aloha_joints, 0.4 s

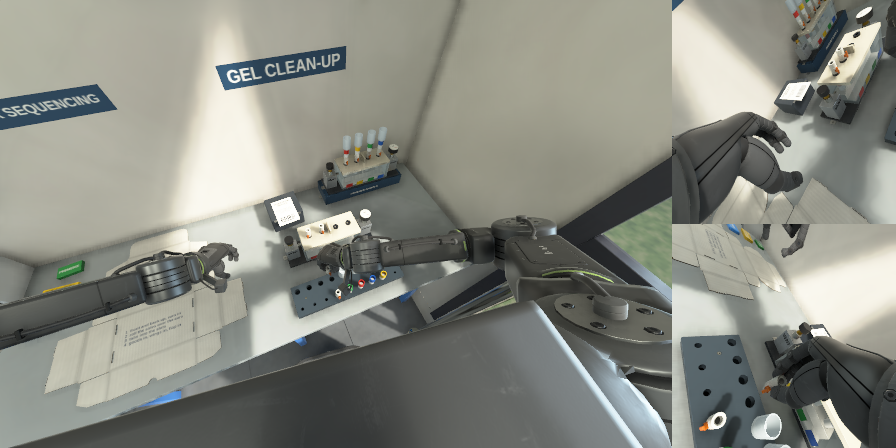R joints 43 45 -89 119 18 -51 48, 379 -59 910, 1 1 -100, 74 67 1, 8, tips 12 29 104, 21 49 105, 5 49 105, -8 34 51, -17 33 46. L joints 74 65 -111 129 21 -51 73, 416 196 983, 1 1 -100, -95 31 -1, 34, tips 13 -16 104, 20 -62 105, 5 -62 105, -9 -34 55, -18 -33 50. Torso joints 874. Base. Head -14 56. Camera 122 -16 1532, 54 -14 -83, -24 -97 0
[1.285, 1.141, -1.929, 2.256, 0.374, -0.892, 1.279, 0.42, 0.013, -0.016, 0.104, 0.020, -0.062, 0.105, 0.005, -0.062, 0.105, -0.009, -0.034, 0.055, -0.018, -0.033, 0.050, 0.752, 0.785, -1.546, 2.074, 0.306, -0.882, 0.835, 0.09, 0.012, 0.029, 0.104, 0.021, 0.049, 0.105, 0.005, 0.049, 0.105, -0.008, 0.034, 0.051, -0.017, 0.033, 0.046, 0.874, 0.000, 0.000, 0.000, -0.244, 0.978]

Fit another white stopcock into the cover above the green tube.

[1.285, 1.142, -1.929, 2.258, 0.373, -0.892, 1.279, 0.42, 0.013, -0.016, 0.104, 0.020, -0.062, 0.105, 0.004, -0.062, 0.105, -0.009, -0.034, 0.055, -0.018, -0.033, 0.050, 0.975, 0.827, -1.513, 1.902, 0.679, -0.741, 0.595, 0.00, 0.014, 0.041, 0.100, 0.019, 0.041, 0.103, 0.005, 0.043, 0.102, -0.009, 0.034, 0.049, -0.017, 0.033, 0.044, 0.874, 0.000, 0.000, 0.000, -0.244, 0.978]
